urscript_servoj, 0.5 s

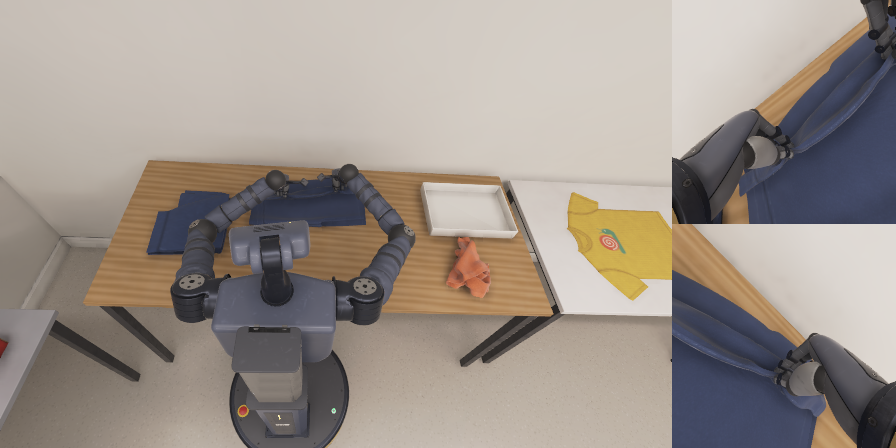R joints 70 32 -63 78 51 -69 31, 692 -174 44, 0 0 -100, 98 18 0, 0, tips 17 42 125, 21 53 126, 6 51 127, -13 47 122, -28 49 109. L joints 65 16 -59 85 31 -88 53, 645 44 48, 0 0 -100, -100 -1 0, 0, tips 16 -44 125, 22 -55 127, 2 -50 125, -13 -47 122, -27 -49 109. Torso joints 577. Base. Camera -324 -88 1152, 60 -6 -80, -1 -100 7
servoj([1.2144, 0.5659, -1.0945, 1.3610, 0.8943, -1.2013, 0.5362]) # right
rq_move(255) # right
set_thumb([0.017, 0.042, 0.125]) # right
set_index([0.021, 0.053, 0.126]) # right
set_middle([0.006, 0.051, 0.127]) # right
set_ring([-0.013, 0.047, 0.122]) # right
set_little([-0.028, 0.049, 0.109]) # right
servoj([1.1350, 0.2744, -1.0323, 1.4782, 0.5487, -1.5314, 0.9273]) # left
rq_move(255) # left
set_thumb([0.016, -0.044, 0.125]) # left
set_index([0.022, -0.055, 0.127]) # left
set_middle([0.002, -0.050, 0.125]) # left
set_ring([-0.013, -0.047, 0.122]) # left
set_little([-0.027, -0.049, 0.109]) # left
set_torso([0.577])
set_base([0.000, 0.000, 0.0000])

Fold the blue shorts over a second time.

servoj([1.2278, 0.5572, -1.0900, 1.3441, 0.9009, -1.2071, 0.5244]) # right
rq_move(254) # right
set_thumb([0.021, 0.081, 0.102]) # right
set_index([0.019, 0.030, 0.115]) # right
set_middle([0.005, 0.037, 0.119]) # right
set_little([-0.027, 0.050, 0.109]) # right
servoj([1.1390, 0.2720, -1.0297, 1.4706, 0.5545, -1.5324, 0.9225]) # left
set_thumb([0.020, -0.087, 0.101]) # left
set_index([0.018, -0.028, 0.114]) # left
set_middle([0.005, -0.040, 0.120]) # left
set_ring([-0.013, -0.048, 0.122]) # left
set_base([0.000, 0.000, -0.0003])
